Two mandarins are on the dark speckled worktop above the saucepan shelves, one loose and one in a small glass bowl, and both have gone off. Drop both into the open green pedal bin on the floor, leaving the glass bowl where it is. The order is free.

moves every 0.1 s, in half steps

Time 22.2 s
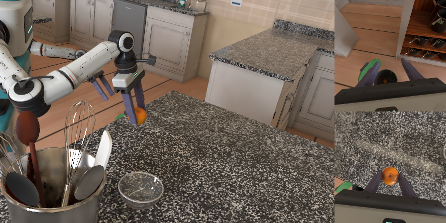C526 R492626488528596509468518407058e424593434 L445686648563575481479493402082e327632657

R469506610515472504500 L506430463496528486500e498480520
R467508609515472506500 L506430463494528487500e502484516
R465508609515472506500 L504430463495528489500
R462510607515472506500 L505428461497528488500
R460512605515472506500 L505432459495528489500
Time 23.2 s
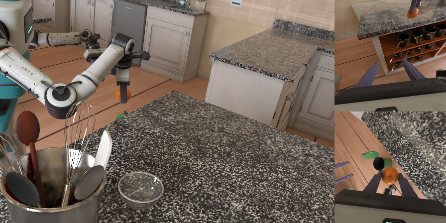C526 R473634546503591542515541410058e437605459 L447649625559558444432497426086e334625664

R470536600511472505500 L510462448494528487500
R471536598511472505500 L512466446494528487500
R475538598509474505500 L513472442495528489500
R477540595507476505500 L517480440495526489500e550524478
R480538587506478503500 L522490435495524489500
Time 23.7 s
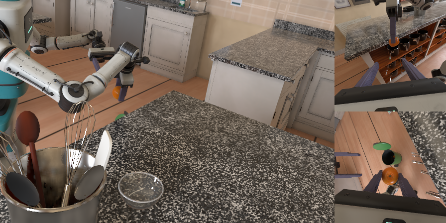C526 R465646576485587548536550421058e440610479 L451641608547548426415504448086e346629661

R483532575506482501500 L526502430495520491500
R487522558504490500500 L528516434497512494500
R491516543502494500500 L529526440
R497508525 L528528448
L527526454
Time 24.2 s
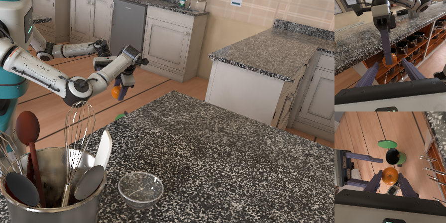C526 R462651588480585548542552425058e439611491 L459646592543545421411506455086e357634653

L522522461
L518518468
L515516476
L512512480
L505506487
